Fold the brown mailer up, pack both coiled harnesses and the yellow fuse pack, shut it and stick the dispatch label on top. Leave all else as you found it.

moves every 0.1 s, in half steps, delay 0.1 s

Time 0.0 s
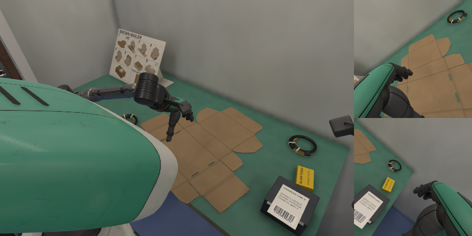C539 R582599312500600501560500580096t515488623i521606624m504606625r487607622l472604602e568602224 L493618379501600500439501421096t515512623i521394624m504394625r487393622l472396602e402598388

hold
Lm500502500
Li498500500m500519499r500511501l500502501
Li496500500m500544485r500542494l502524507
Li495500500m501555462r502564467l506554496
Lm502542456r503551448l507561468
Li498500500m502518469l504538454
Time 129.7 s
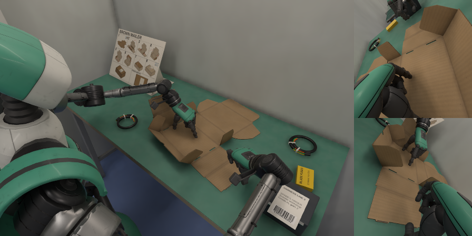C539 R539660365497599517470483594030t516516607i516577607m506544574r490540567l479539560e494629276 L499666425502600500416502554068t515511623i515400625m507456574r490459566l479461559e397631450

R501552508495508491500
R499542512
R494530513
R492522515
R490522517t501500500 Li502509502
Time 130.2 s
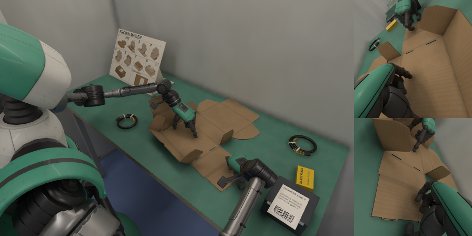C539 R539670367507599512476490597030t515516607i516577607m506544574r490540567l479539560e492631275 L498666425502600500416502554068t515511623i515400625m507456574r490459566l479461559e397631450

R490522517 Li502509502
R490522515t503500500
R490522517
R490522519t505501500
R490518517511498505500t505502500
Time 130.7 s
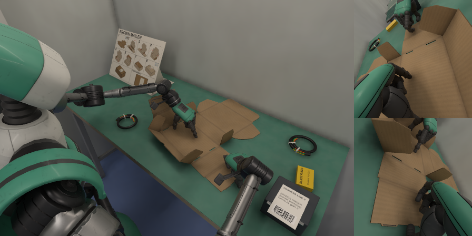C539 R538670369508599511477491597031t513514607i516577607m506544574r490540567l479539560e492631276 L498666424502600500416502554068t514511623i515400625m507456574r490459566l479461559e397631450

R490514515521498509500t506503499 Lt499496501i503509502
R493512511527498511500t506504499
R493510511527496511500t507505499
R493508511525496511500 Lt500496501
R493506511523496513500t507505498
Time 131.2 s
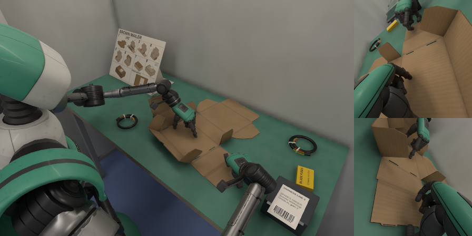C539 R537669369504597524476478594032t514514608i516577607m506544574r490540567l479539560e490634274 L499666425503600500416503554067t513511623i515403626m507456574r490459566l479461559e396631450

R493504511521496513500t507506498 Lt501495501i504506502
R493502511521496511500t506506498
R495498509521496511500 Li503505501
R493494509519496510500t503505498 Lt501496501i502504501
R493492511513494510500 Li502503500
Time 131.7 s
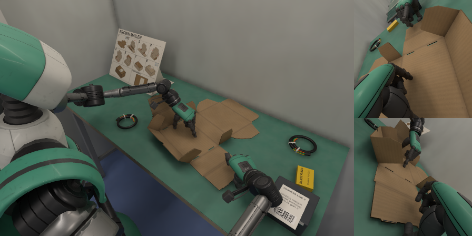C539 R537667369495591541475459587030t518516607i516577607m506544574r490540567l479539560e488637274 L499665425503600499416503554065t514510623i516404627m507456574r490459566l479461559e396631450

R493490511505494507500 Lt502497500i503502500
R495492511502496504500t502503499
Lt502496501i502501501
Rt501502499 Li502502501
hold
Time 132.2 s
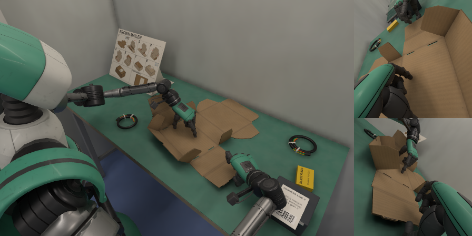C539 R537664369490589545473454585028t518517606i516577607m506544574r490540567l479539560e488637275 L499665425503600499416503554066t514510622i516403626m507456574r490459566l479461559e396631450

hold
Rt500501499
Rt500501500 Li502501500
Lt503497500
Rt500501500
hold
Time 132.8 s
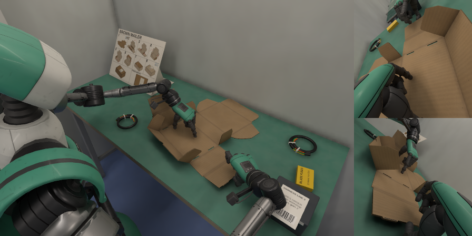C539 R536664369489589545473454585029t517517607i516577607m506544574r490540567l479539560e488637275 L499665425503600500416503554065t514510623i516403626m507456574r490459566l479461559e396631450

Lt503497501i501502501
R493496509500498504500t500501499 Li501503501
R491486511500496504500
R488480515500496504500e508490501
R488476517498496504500i500499500
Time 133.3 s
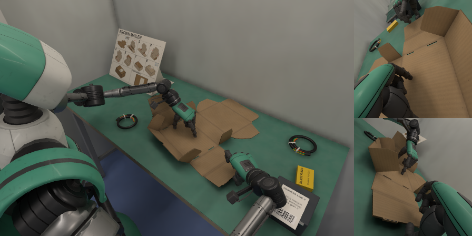C539 R536663369488589545473454585030t515516607i516577607m506544574r490540567l479539560e489637275 L499665425503600499416503555065t515510623i516404626m507456574r490459566l479461559e396631450

R487474521494498501500t501501500i501493501
R485474524492498499500i501488501
R482476530488500499500t502500500i502488500 Lt504497501
R480480534486500498500t502501500i500501499r500500499
R485492524488500499500t502505499i500502498m500500498r500500498l500500498
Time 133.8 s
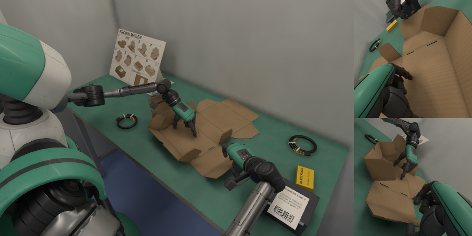C539 R533656372488591540471458586025t514516607i517569608m506544574r490540567l479539560e492633276 L499665425503600500416503555065t515510623i515404626m507456574r490459566l479461559e396631450

R491508511492500499500t502504500m500500497r500500497
R498518502496500500500m500500497r500500497l501500497
R500516496496500500500t501504499i500496500m500500497l501501498 Lt504497500
R500514496496500500500t501505499i501495500m500500497r500501498l501501498 Li501503501
R500514496496500500500t501506498i501495499m500500497r500501498l500501498
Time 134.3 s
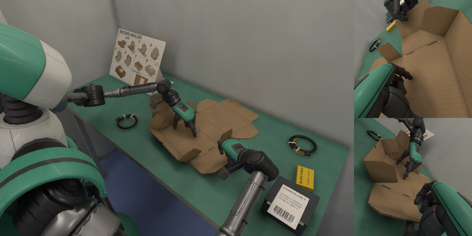C539 R530656375490594531470467590021t516520607i517568606m506544571r490540563l479539557e493632277 L499665425503600499416503555065t515510623i516404626m507456574r490459566l479461559e397631450

R500512498t501506499i501495499r500501498 Lt504497501
R502506500498500500500t501507499i501495499m500500498r500501498l500500498
Rt501506499i500495499r500501498
Rt501506499i500496500m500500498r500501498l500500498 Li501502500
Rt501506498i501495499m500501498r499501498l500501498 Lt504498500
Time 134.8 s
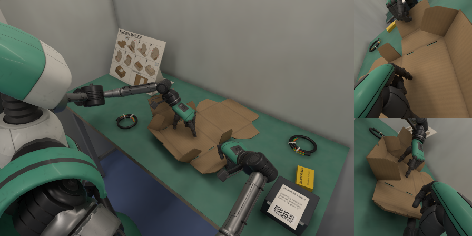C539 R530658374490595529470469590009t517528605i519560605m506544567r490542560l479540554e492632277 L499665425503600499416503555065t515510623i515404626m507456574r490459566l479461559e397631450

Rt501506498m500501498r499501498 Li501501500
Rt501508498i501493498 Lt504498500
Rt501509497i501493498m500500499r500500499l500500499 Li501502501
R502504502t501510497i501493499m500500498r500500499
Rt501511496i501495499r500500499
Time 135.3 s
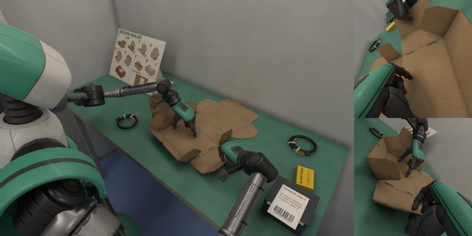C539 R530658374490595529470469590000t518534605i520552603m506545565r490543558l478541552e492632277 L499665425503600500416502555065t515510622i515403626m507456574r490459566l479461559e397631450

Ri500495499r500500499l500501499
R502502504i500495498
R499494506498500500500t502511494m500499498
R499482510494500499500r500501499 Li501501500
R494472517492494497500
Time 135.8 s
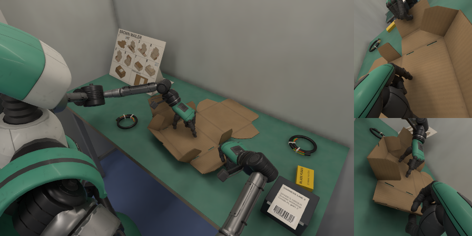C539 R530658374490595529470469590000t517534606i520551605m506546564r490543556l478542551e493632277 L498665425503600500416502555065t515510622i515403626m507456574r490459566l479461559e397631450

R491466523490484497500i501495497 Li501500500
R487464527488478497500
R484464532488474497500
R482466536486480496500
R479470540485492494500
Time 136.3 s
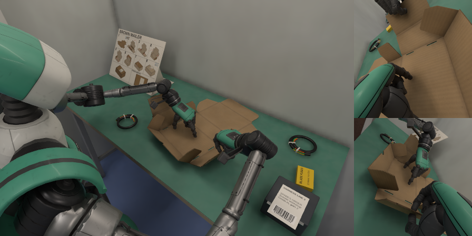C539 R527648378491598519455479587000t518534606i520550605m506546563r490543556l478542551e498628285 L498665425503600500416502555065t515510622i515403626m507456574r490459566l479461559e397631450

R477474544483498492500 Li502501500
R477478546483500492500
R474484547483500494500
R474490549483502494500t501511494e511478546
R474494551483502492500 Li502502501
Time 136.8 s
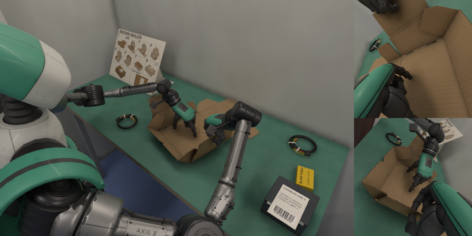C539 R520641388499600504451496587000t518534606i520550605m506546563r490543556l478542551e501623297 L498665425502600500416502555065t515510623i515403625m507456574r490459566l479461559e397631450

R474498549483502492500 Li502503501
R474500549481500492500 Li502504501
R476502550481500492500t501509495m500499500
R484502536487502492500t500504498i500499499
R496502518494502497500t500500499i500501500m500500499 Li501505501
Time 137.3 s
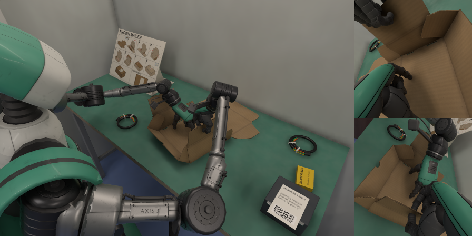C539 R512640399508599487451515586000t518534607i520549604m506547563r490543556l478542551e503618310 L499665425503600500416502555065t515510622i516403626m507456574r490459566l479461559e397631450

Rt500500499i500503501m500500499
R505500505t500499499 Li501506502
Rt499498499i499504500m500499500
Rt499497498i499505500m500499501r500500501
Rt499498498 Li502506501
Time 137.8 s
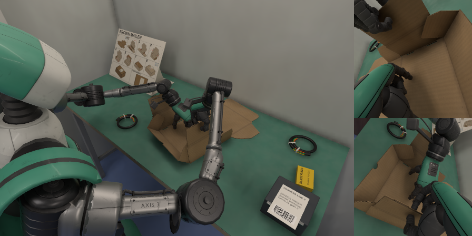C539 R511640401509598485451518586004t519530608i520552605m506547563r490543556l478542551e503617313 L499665425503600500416503555065t516510622i515404626m507456574r490459566l479461559e397631450

Rt499499498m500499501 Li502505501
R504490502504500504500t499494499i499510502m500497504r500498504l500500503 Li502504501
R502474504509500507500t498494498i498511502m500497509r500499504l500499504
R502464504513500508500t498494499i498509502m500499507r500498506l501497506 Li501503500
R500462504515500508500i499504501m500500506r500500504l501498503
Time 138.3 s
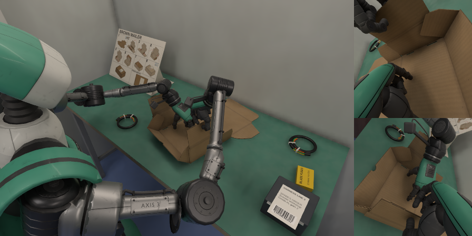C539 R511637401507599488451514586015t517523606i518563606m507544567r490542560l478542553e503617313 L499665425503600499416503555065t516510622i516404626m507456574r490459566l479461559e397631450

R502462502513500508500t500499499i500502501m500500503r500500502l500500502 Li501502500
R504464504513500508500t500496499i499506500r500500502l500500502
R530476518511500505500t499492503i499511500m500500501 Li501503501
R565490532510498499500t499494502 L496526498i501504501
R586500538509496495500t499498500i499506500r500499501l501500501 L496510498501502506500
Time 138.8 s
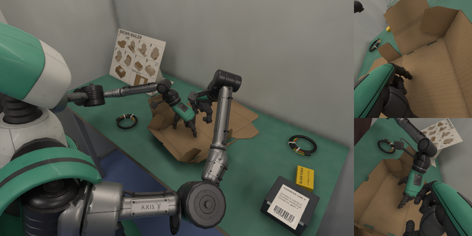C539 R512628403501600501451500587025t516518606i517572607m507544574r490541564l478540558e503616312 L499665425502600500416502555065t516510623i515403626m507456574r490459566l479461559e397631450

R593506535509498493500t500501499r500499501 L496490496501504506500t502493503i501506502
R593512529507498493500 L495484489503514506500t499490503i501505501
R588518522505498493500r500500501l500499501 L494484483505526505500t497483502i500510501m500500498r500500499l500499499
R567542512505498493500 L490496481505532505500t499478500i500516500m500500497r500500497l501500497
R544568499 L492504479503532506500t499505499i499494499m500500501r500500501l500500501
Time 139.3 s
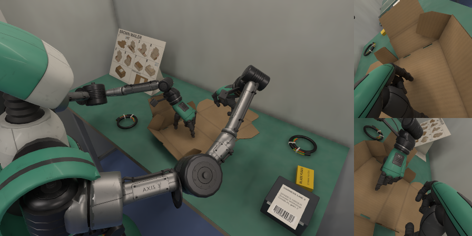C539 R533629412504600507449496586030t516516607i516578607m507544574r490540566l479540559e502607326 L498664424499600501421499561055t517502625i516408627m507456574r490459566l479461559e399630450

R523560495500500496500 L494516485502524504500t499509499i499491498
R510526497 L497526490502514502500l500500502
L496526498502506502500
R500502500 L496526498i501495499
Li502495500
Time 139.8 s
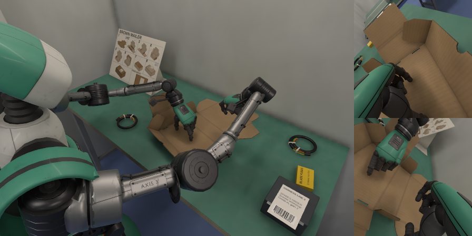C539 R542639412507599509448496585030t516516607i516578607m507544574r490540566l478539560e501608328 L497664420499600503435497576052t515500625i514410626m507456574r490459566l479461560e402629448

Li503494500
hold
Li503493500
Li503492499
R502500498 Li504491499
hold
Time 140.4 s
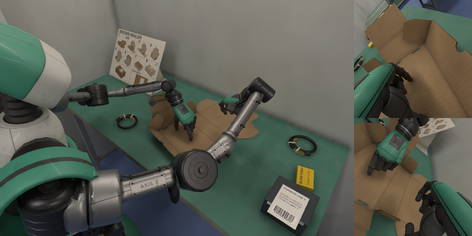C539 R541640412507599508448497585030t516516607i516578607m507544574r490540566l478539560e501608328 L496665421500600502435498576053t515501625i514409626m507456574r490459566l479461560e402630448

R504502498 Li504491499
R504502498 Li504493499
hold
Rt501500501i500500502m500500501
Rt502497506i500505508m499500507r500499502
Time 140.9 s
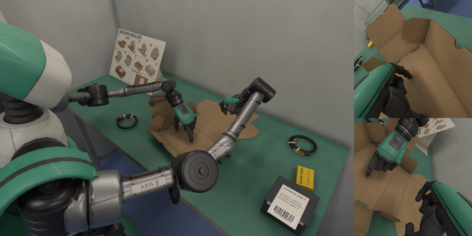C539 R541639412507599508448497585030t516516607i516578607m507544574r490540566l478539560e501609327 L497665420500600502435498576056t515501625i516402624m507456574r490459566l479461560e402630448

Rt502489514i501515516m498510531r500498518l502497509 Li502498501
Rt500480515i504523514m498538547r497519546l500506533 Li502499501
Rt496476509i504518508m498560541r496556552l496535547
Rt500484503i504508502m499552520r496561536l490563533 Li501500500
Rt500491500i502503500m500525503r500547509l492556511 Li501501500
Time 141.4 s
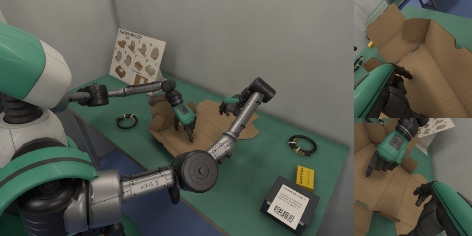C539 R541639412507599508448497585088t515493624i519603625m504589625r487573621l477556604e501609327 L497665420500600502435498576056t515501625i516402625m507456574r490459566l479461560e402630448

Rt500497499i501503499m500509499r501520498l498531495
Rr501509498l501510495 Li501502500
Rl501506497
Li501502501
Rm500501500 Li501503501
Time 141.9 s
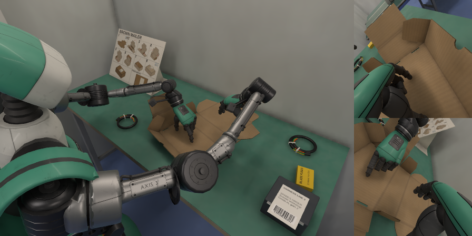C539 R541639412507599508448497585096t515488623i521606624m504606625r487606622l473601604e501609327 L497665420500600502435498576056t515501625i515403625m507456574r490459566l479461560e402630448

hold
Li501504501
hold
Li501504501
Li501505501
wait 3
Li501506501
hold
Li502506501
Li502506501
hold
Rt500504501i500497501m500499500r500499500l500499501 L496522504i502507501
R502508500t500514502i500488502m500493500r500493500l500494503
R502516498t500518502i500484501m500488500r500488500l500491505
R502520498t500516501i500487500m500488500r500488500
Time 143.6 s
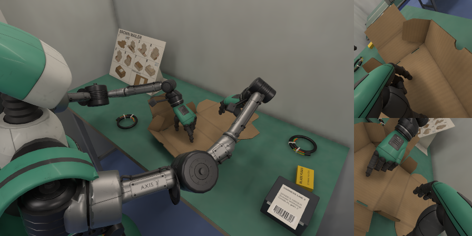C539 R541640412507599508448497585096t515492623i521602625m504604625r487604622l472601604e501609327 L497665420500600502435498576055t515501625i515404625m507456574r490459566l479461560e402630448

R502520498500498500500t500512500i500490500m500488500r500488500l500493503 Li501508502
R502522498t500512500i500489500m500488500r500488500l500491502
R502522498t500514500i500488500m500488500r500488500l500488501 Li502509502
R502522498i500489500m500488500r500488500l500489500 Li502509501
R502520498t500502500i500495500m500488500r500489500
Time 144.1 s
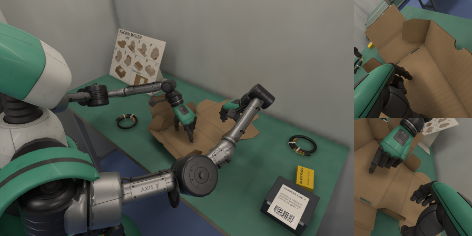C539 R541645411507599508447497585052t515515625i521580625m504584625r487584622l473585610e500611327 L497665420500600502435498576055t515501625i515404625m507456574r490459566l479461560e402630448

R500520498500498500500t500502500i500495500m500495500r500495500l500499499
R500518500t500498500i500499500r500496500l500496500e503502494 Li502509501
R502516500t500505499i500496499m500500499
R504512500t500502500i500499500m500497500l500497500 Li502510502
R502514502t500505499i500497500m500498500
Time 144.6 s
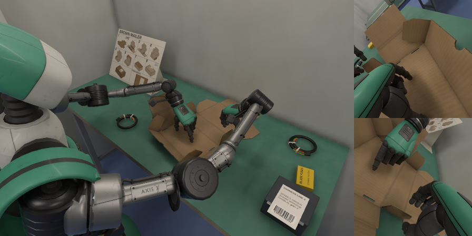C539 R542649410507599509447497585039t515520624i520573625m504575625r487574622l472576609e501613325 L497665420500600502435499576055t515501625i515405625m507456574r490459566l479461560e402630448

R500514502t500499500i501501500m500500501
R500514502t500499500m500499500 Li502510501
R502512500i500501500
R502512500
R502512500 L496522504i502511501
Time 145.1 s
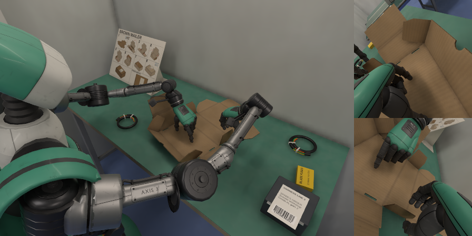C539 R541652410507599509447497584036t515522624i521572625m504573625r487573622l472575609e500614325 L497665420500600502435499576055t515501625i515405625m507456574r490459566l479461560e402630448

R502512502
R502512502
R502510502
Li502511502
hold
